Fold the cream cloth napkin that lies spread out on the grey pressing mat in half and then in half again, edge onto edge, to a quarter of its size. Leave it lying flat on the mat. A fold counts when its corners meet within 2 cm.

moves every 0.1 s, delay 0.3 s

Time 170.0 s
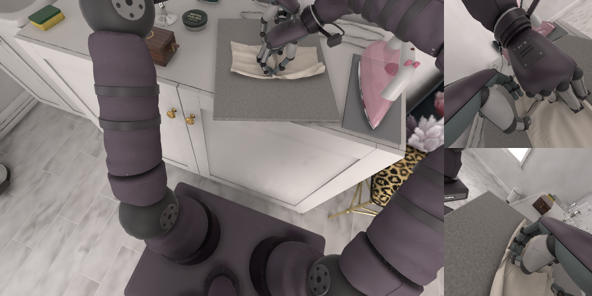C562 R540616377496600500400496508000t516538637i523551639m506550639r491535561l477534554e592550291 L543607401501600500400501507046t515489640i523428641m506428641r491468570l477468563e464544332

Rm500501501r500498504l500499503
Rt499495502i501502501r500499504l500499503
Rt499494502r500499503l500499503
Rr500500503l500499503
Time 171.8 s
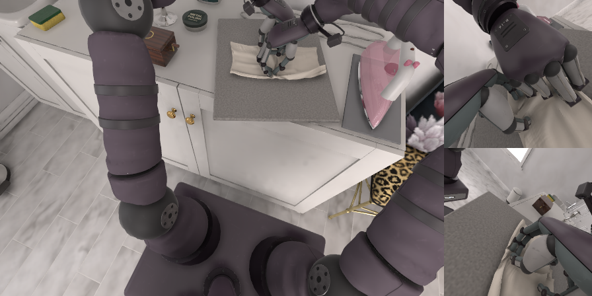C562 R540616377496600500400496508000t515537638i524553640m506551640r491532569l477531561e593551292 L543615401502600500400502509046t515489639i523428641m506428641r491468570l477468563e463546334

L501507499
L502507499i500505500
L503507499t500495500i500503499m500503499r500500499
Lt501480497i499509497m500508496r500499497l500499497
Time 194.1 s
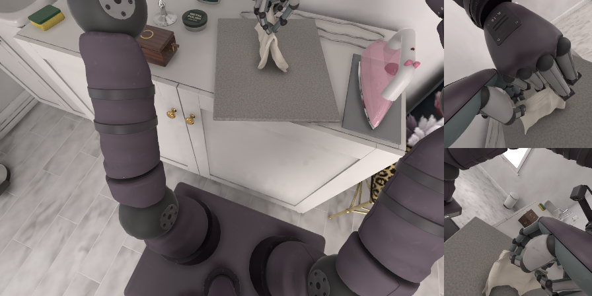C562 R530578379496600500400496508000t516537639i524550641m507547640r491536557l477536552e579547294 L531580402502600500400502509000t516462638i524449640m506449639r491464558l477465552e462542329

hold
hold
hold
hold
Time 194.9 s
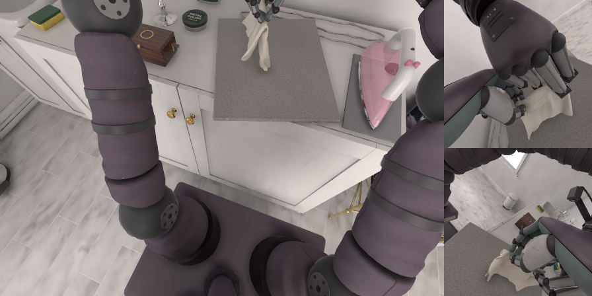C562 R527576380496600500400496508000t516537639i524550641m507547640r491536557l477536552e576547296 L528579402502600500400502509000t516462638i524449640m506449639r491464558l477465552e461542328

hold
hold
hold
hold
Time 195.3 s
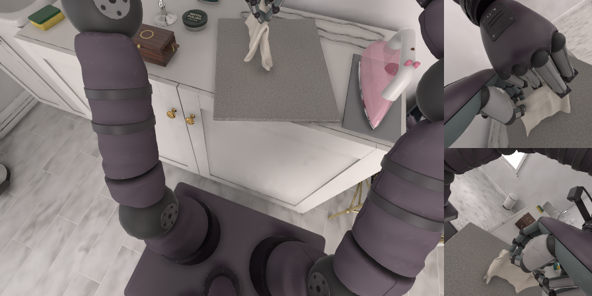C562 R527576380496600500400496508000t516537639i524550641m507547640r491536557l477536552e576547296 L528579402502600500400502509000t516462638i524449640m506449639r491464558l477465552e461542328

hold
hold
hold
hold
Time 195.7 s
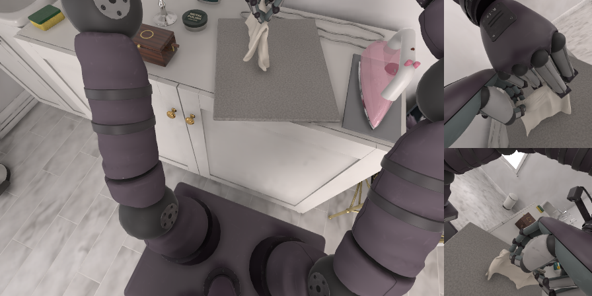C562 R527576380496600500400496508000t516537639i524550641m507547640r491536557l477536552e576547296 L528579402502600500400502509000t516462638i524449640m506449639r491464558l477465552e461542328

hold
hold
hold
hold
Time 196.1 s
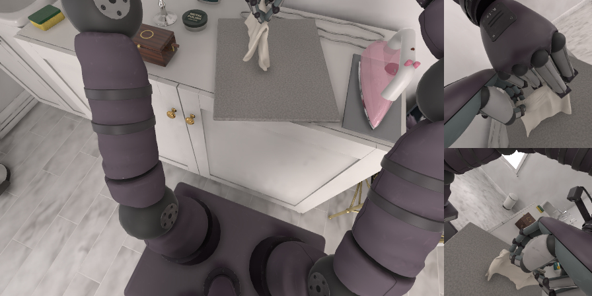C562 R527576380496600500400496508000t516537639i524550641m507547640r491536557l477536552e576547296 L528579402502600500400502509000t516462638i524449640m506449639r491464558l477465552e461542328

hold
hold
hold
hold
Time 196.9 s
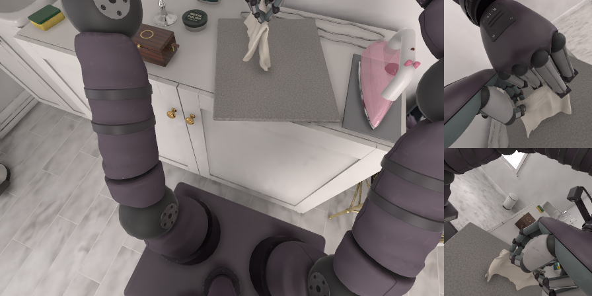C562 R527576380496600500400496508000t516537639i524550641m507547640r491536557l477536552e576547296 L528579402502600500400502509000t516462638i524449640m506449639r491464558l477465552e461542328

R492498501 L493500501
R484497503 L485500502
R476497505 L476501504
R473497506 L472502505
R475497505 L474502505
R479498504 L479503504
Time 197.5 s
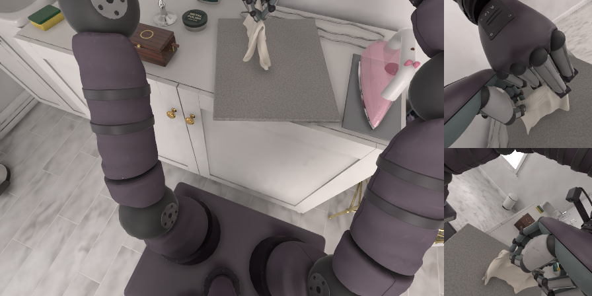C562 R523575381496600500400496508000t516537639i524550641m507547640r491536557l477536552e572548298 L523579403502600500400502510000t516462638i524449640m506449639r491464558l477465552e459542328

R490503502501500500500 L490506501
R501509500 L501511499
R516512499 L515513498
R527513498 L525512498
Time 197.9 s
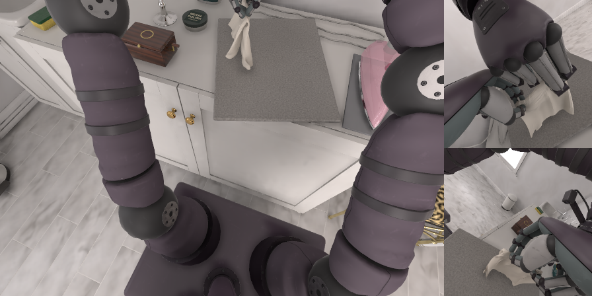C562 R515575383496600500400496508000t516537639i524550641m507547640r491536557l477536552e567550301 L516581405502600500400502509000t516462638i524449640m506449639r491464558l477465552e456542328

R534513498 L532512498
R536514498 L534513498
R532521497 L531521498
R528528498 L526529498
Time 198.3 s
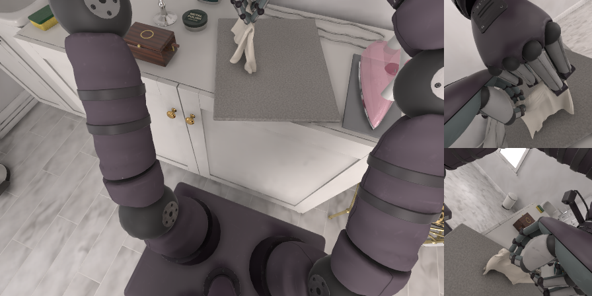C562 R523580383496600501400496508000t516537639i524550641m507547640r491536557l477536552e574549299 L523585405502600499400502509000t516462638i524449640m506449639r491464558l477465552e458542329

R527532498 L526533498
R530533498 L528532498
R535532497 L531531498
R537531498 L532530498
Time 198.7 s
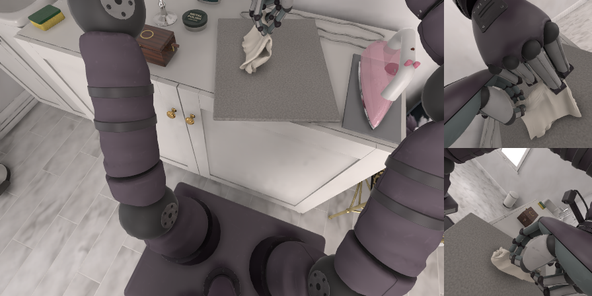C562 R533589383496600500400496508000t516537639i524550641m507547640r491536557l477536552e582549296 L533595405502600499400502509000t516462638i524449640m506449639r491464558l477465552e462544332

R533528498 L528525498
R527522498 L522520498
R516513498 L513511498
L506505499
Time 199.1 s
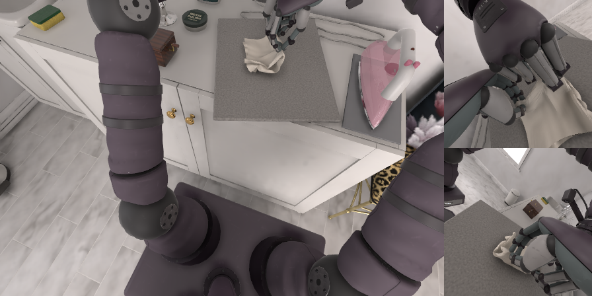C562 R547602383496600501400496508000t516537639i524550641m507547640r491536557l477536552e589551294 L545607404502600499400502509000t516462638i524449640m506449639r491464558l477465552e467547335

hold
hold
hold
hold
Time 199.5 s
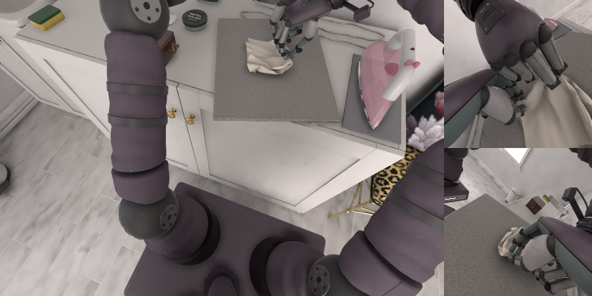C562 R550604382496600500400496508000t516537639i524550641m507547640r491536557l477536552e591552293 L548609404502600500400502509000t516462638i524449640m506449639r491464558l477465552e468548336

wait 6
R493489499 L493489499
R484478499 L485479499
R471465500 L475466500
R462458500 L468460500
R457454500 L464456500
R455454500 L460455500
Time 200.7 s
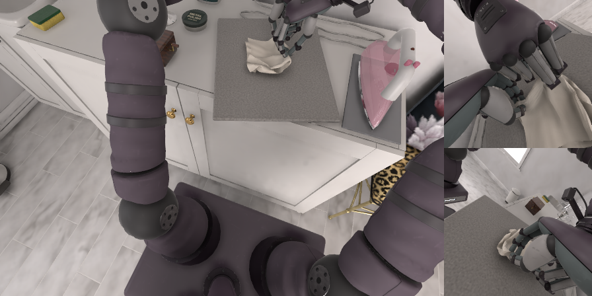C562 R547600382496600500400496508000t516537639i524550641m507547640r491536557l477536552e588551294 L544605404502600500400502509000t516462638i524449640m506449639r491464558l477465552e466546334

R452458500 L456458500
R448464500 L451464500
R444473500 L446473500
R442482500 L444482500
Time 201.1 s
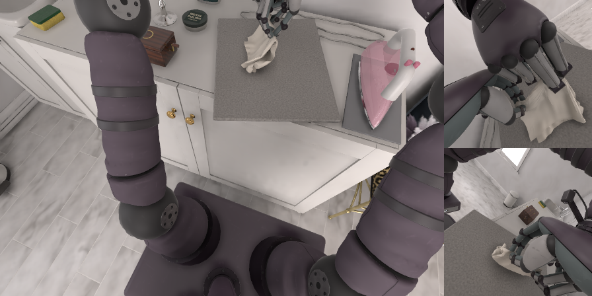C562 R529582383496600500400496508000t516537639i524550641m507547640r491536557l477536552e577549298 L529588405502600500400502509000t516462638i524449640m506449639r491464558l477465552e461543330

R447491500 L448491500
R455497499 L455496500
R468500499 L467500499
R480503499 L480503499
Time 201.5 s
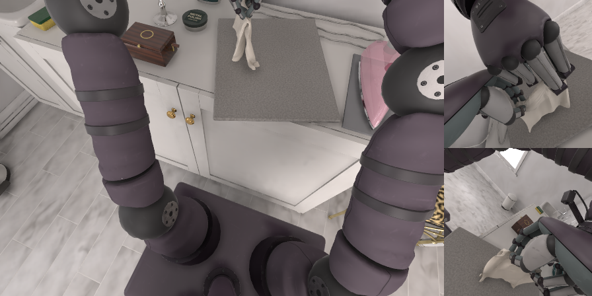C562 R511575383496600500400496508000t516537639i524550641m507547640r491536557l477536552e562550302 L512580405502600500400502509000t516462638i524449640m506449639r491464558l477465552e453541327

R498507499 L498507498
R514511498 L514510498
R531511498 L530511498
R543511497 L541511498
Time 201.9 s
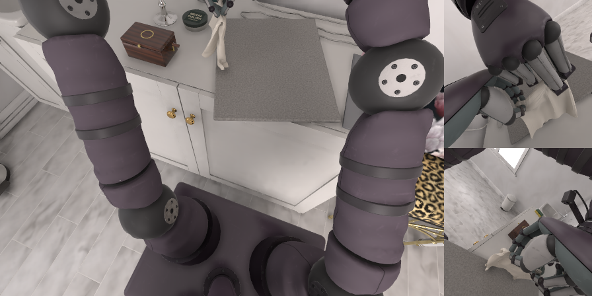C563 R498578382497600500400497508000t516537639i524550641m507547640r491536557l477536552e556553302 L499583404502600500400502510000t516462638i524449640m506449639r491464558l477465552e448543324

R550510498 L548511498
R554511497 L552511497
R556513497 L553512497
R557516497e534503492 L552515497
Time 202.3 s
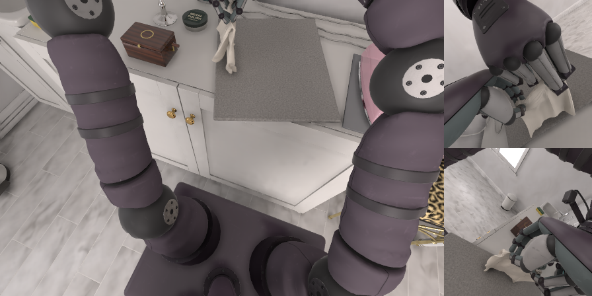C562 R511579383496600501400496508000t516537639i524550641m507547640r491536557l477536552e569549300 L511585405502600499400502509000t516462638i524449640m506449639r491464558l477465552e454542327

R556520497e533505493 L551519497
R553524497 L549522498
R550529497 L546527498
R547532497 L543530498
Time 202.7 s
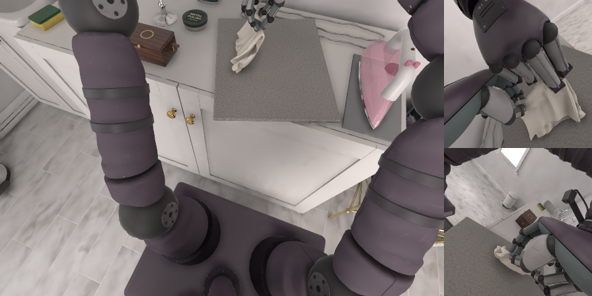C562 R534586383496600501400496508000t516537639i524550641m507547640r491536557l477536552e581549296 L532591405502600499400502510000t516462638i524449640m506449639r491464558l477465552e462544331

R543535498 L538532497
R538535498 L533531498
R530531498 L526527498
R523525498 L519522498
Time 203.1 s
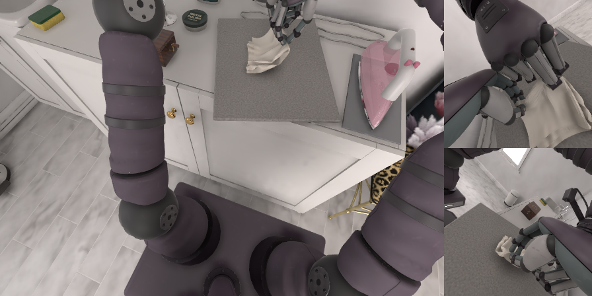C562 R551597382496600501400496508000t516537639i524550641m507547640r491536557l477536552e591551293 L548602404501600499400502509000t516462638i524449640m506449639r491464558l477465552e470548335

R513515499 L511512498
R506507499
L500500499
hold
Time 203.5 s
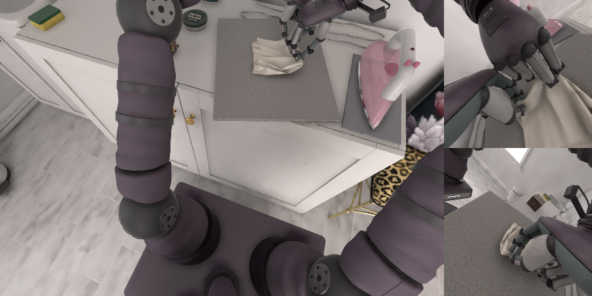C562 R560607382496600501400496508000t516537639i524550641m507547640r491536557l477536552e595554292 L556610404502600499400502510000t516462638i524449640m506449639r491464558l477465552e474551337

hold
R500506499500500501500 L501502500501500505500
R501512498500500503500 L502505499501500509500
R502515498500500504500 L504506499501500511500
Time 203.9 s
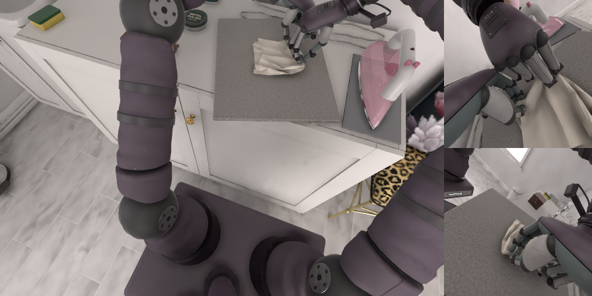C562 R561608382496600501400496508000t516537639i524550641m507547640r491536557l477536552e596554292 L556611404502600500400502509000t516462638i524449640m506449639r491464558l477465552e474551338

R502513498 L503505499501500510500
R501508498500500502500 L501502499
L500501499501500503500
hold
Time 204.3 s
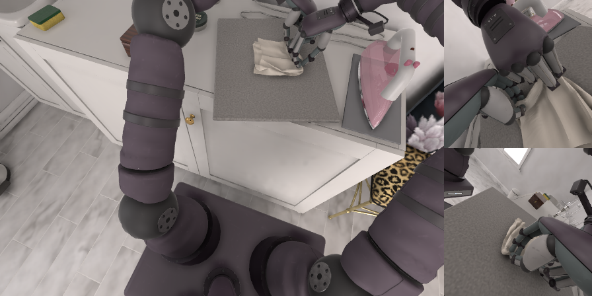C562 R561613382492600500401492508000t516537639i524550641m507547640r491536557l477536552e598555292 L557613404489599501401489509000t516462638i524449640m506449639r491464558l477465552e480552338

hold
L499500499
hold
Rt499502498i499499498m500501499r500499503l500499502 L500499499t500499499i499500499m500499500r500501502l501501502
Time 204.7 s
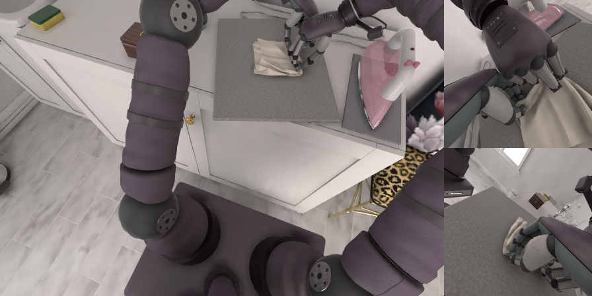C562 R561614382491600500401491508000t516537639i524550641m507547640r491536557l477536552e598556292 L557614404488599501401488509000t516462638i524449640m506449639r491464558l477465552e481552337

Rt499492500i500507499m500509500r500498506l500498505 L501499499t500509501i500493500m500493501r500503507l501503506
R501499499t499485501i500512500m500514501r500496511l501496508 L502499499t500516502i500489501m500489502r500502508l501502507
R502498499t499485501i501512501m500513501l501497507 L503499499i500490501m500490501r500501507l500501507
R503498499i500507501r500499506l500499505 L503498499r500501506l500501506
R503498499t500497500i500502500 L503498499m500498500
R503497499 L504497499
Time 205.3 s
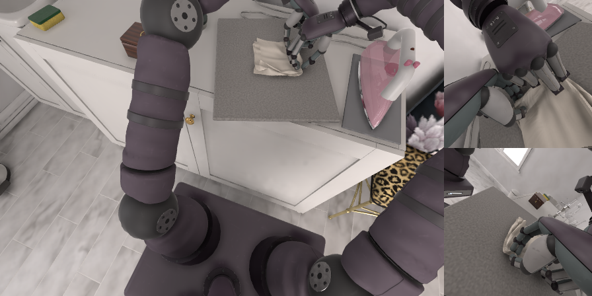C562 R562614382491600500401491508016t515527639i524558640m507558640r491533566l478532559e599556292 L557614404488599501401488509017t515473639i524441640m506441640r491467565l478467558e482552338

R503495499 L505495499
R502490499 L506491498
R502484499 L506486499
R502474499 L505477499
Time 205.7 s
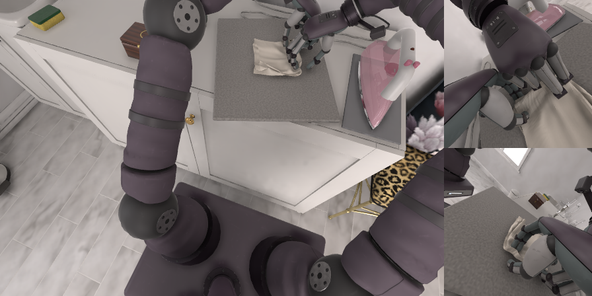C562 R563613382491600500401491508026t515522639i524562640m507563640r491533570l478532562e599556292 L559613404488599501401488509025t515478640i523438641m506437640r491468570l478468563e483553338

R502466499 L502471499500499499500
R502468497500504500500 L496473502500496496500
R501474494500508499500 L489479506501492493500
R502478490500513499500 L481484510501488490500
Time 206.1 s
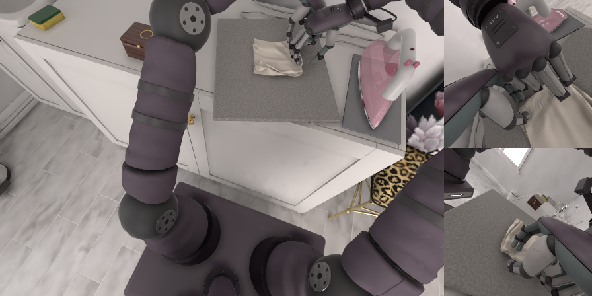C562 R564605382491600500401491508026t515522639i524562640m507563640r491533570l478532562e597555292 L561606404488599501401488509026t515478640i523438641m506437640r491468570l478468563e486553337

R502478487500515499500 L477486512501486488500
R503479483500516499500 L474490514501485487500
R502481480500516499500 L474494515502485487500
R503484478500516498500 L473498515502485487500
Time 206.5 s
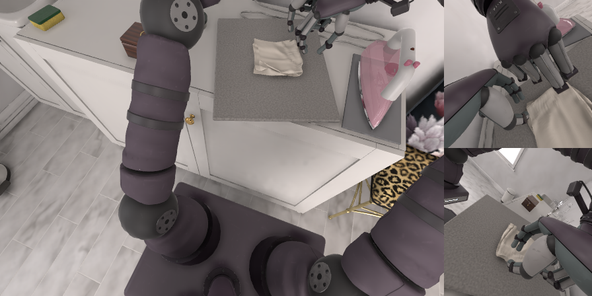C562 R565596379492600501403492521026t515522639i524562640m507563640r491533570l478532562e597549285 L556599407499600501400499496026t515478640i523438641m506437640r491468570l478468563e477548335

R503487477499516499500 L474499514502485487500
R503490479499513499500 L477500512501487489500
R502492484500510499500 L483500510501490492500
R501495490500506499500 L490500505501494495500
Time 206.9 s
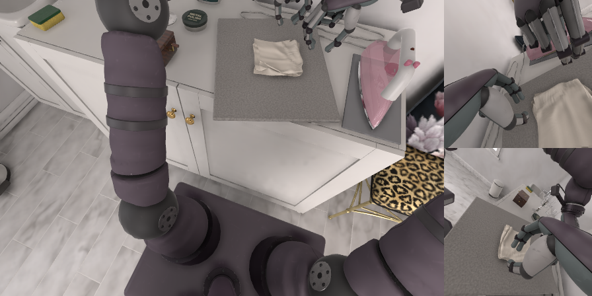C562 R566591373494600502408494538026t515522639i524562640m507563640r491533570l478532562e596540272 L549598413513599504403513480026t515478640i523438641m506437640r491468570l478468563e465543331

R500498495500503500500
hold
hold
R500499499
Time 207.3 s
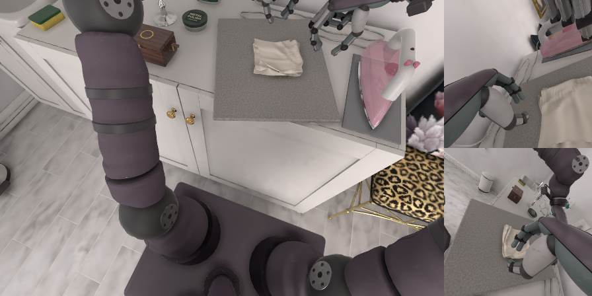C562 R567588368496600502413495549026t515522639i524562640m507563640r491533570l478532562e594536265 L544598416522597507408523469026t515478640i523438641m506437640r491468570l478468563e460542329

L499501497
L496512485
L492524471
L490531457
L490530453
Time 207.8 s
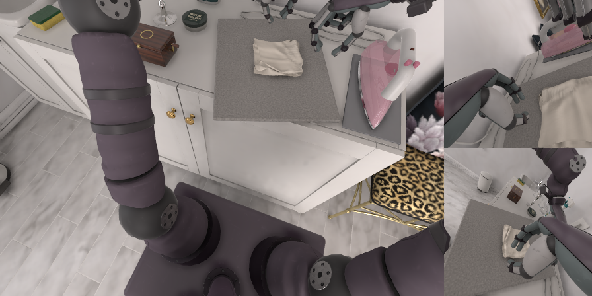C562 R567588368495600502413495549026t515522639i524562640m507563640r491533570l478532562e594536265 L543600415522597507408523469026t515478640i523438641m506437640r491468570l478468563e459541328

L492524463
L495518478
L498512490
L499509495
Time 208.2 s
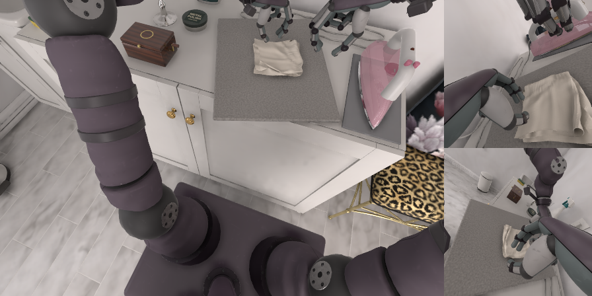C562 R567588368495600502413495549026t515522639i524562640m507563640r491533570l478532562e594537265 L540609401522597508408523469026t515478640i523438641m506437640r491468570l478468563e453536319

L499504494
L499502492
L499501490t500502500
L499500489t501503500
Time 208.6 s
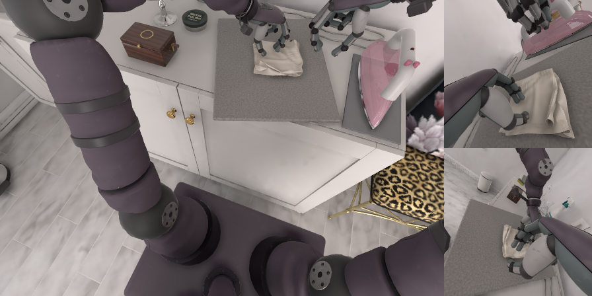C562 R567588368495600502413495549026t515522639i524562640m507563640r491533570l478532562e594537265 L540614398522597508408523469025t515477640i523438641m506437640r491468570l478468563e452536318

L499497490t501504500
L499493491t502504500
L497492487t501503500
L495494481t501500500
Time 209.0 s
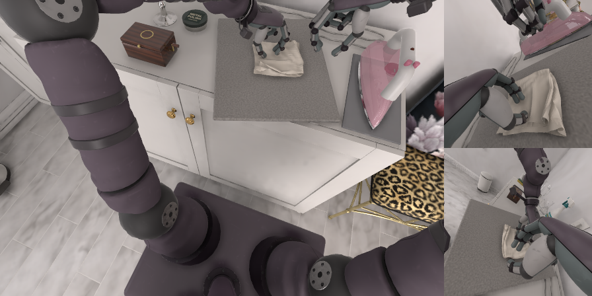C562 R567588368495600502413495549026t515522639i524562640m507563640r491533570l478532562e594537265 L539614394522597508408523469025t514478639i523438641m506437640r491468570l478468563e451535316

L494496477t500499500
L495498476
L495498479
L497500482
